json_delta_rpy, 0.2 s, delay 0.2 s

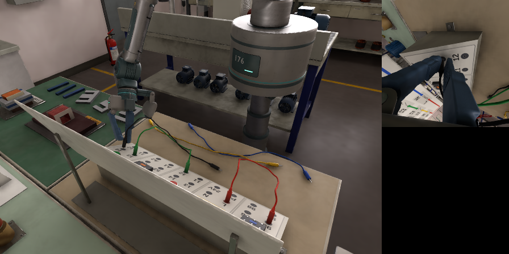R 717 -31 896, 45 51 -74, -89 22 -39, 10. Camera 917 610 1418, -48 -64 -60, -78 62 -4

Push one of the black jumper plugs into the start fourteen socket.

{"arm": {"position": {"x": 2.1, "y": 0.8, "z": -3.4}, "rotation": {"roll": -0.3, "pitch": 0.2, "yaw": -0.2}, "grip": 0.00}}
